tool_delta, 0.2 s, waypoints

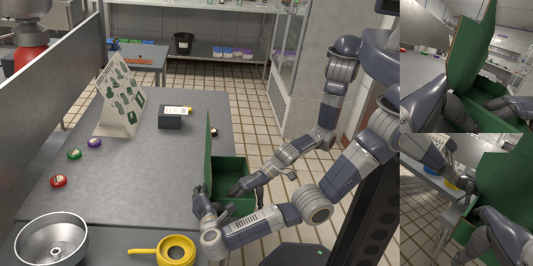R 208 825 846, -14 95 -28, -96 -20 -21, 96, tips 15 -12 123, 17 105 124, 4 107 125, -13 107 122, -28 103 103. L 103 784 849, 47 40 78, 75 28 -60, 96, tips 15 20 120, 21 -107 124, 4 -106 125, -12 -107 121, -28 -104 102. Base. Camera 840, 3 53 85, 100 -6 0

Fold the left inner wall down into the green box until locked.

R507497509503502496500t500500501i514503499m500499500r500500500l500502500 L497498507504500501498t499465508i500501501m499501500r500500500l500500500 B500500500
